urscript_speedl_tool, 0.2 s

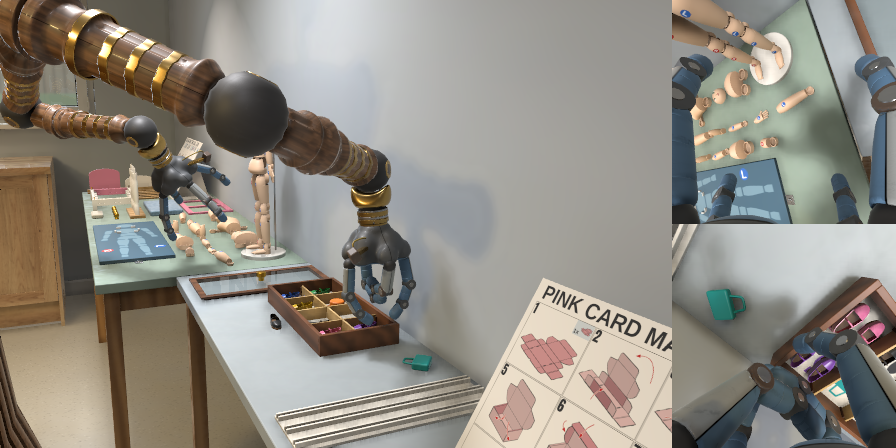R 90 425 1167, 9 99 -3, -36 6 93, 0, tips 0 35 114, 28 0 179, 0 -8 139, -27 0 179. L -385 319 1734, 38 78 49, 70 10 -70, 195, tips 0 110 179, 110 0 179, 0 -110 179, -110 0 179. Base. Camera 500, 0 21 98, 100 0 0

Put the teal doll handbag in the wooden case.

speedl(in_tool([-0.005, -0.158, 0.013, 0.05, -0.05, -1.52]), a=5) # right
rq_move(255) # right
set_thumb([0.000, -0.001, 0.006]) # right
set_index([0.000, 0.000, 0.000]) # right
set_middle([0.000, 0.000, 0.000]) # right
set_ring([0.000, 0.000, 0.000]) # right
speedl(in_tool([0.000, 0.000, 0.000, 0.00, 0.00, 0.00]), a=5) # left
rq_move(0) # left
set_thumb([0.000, 0.000, 0.000]) # left
set_index([0.000, 0.000, 0.000]) # left
set_middle([0.000, 0.000, 0.000]) # left
set_ring([0.000, 0.000, 0.000]) # left
set_base([0.000, 0.000, 0.00])
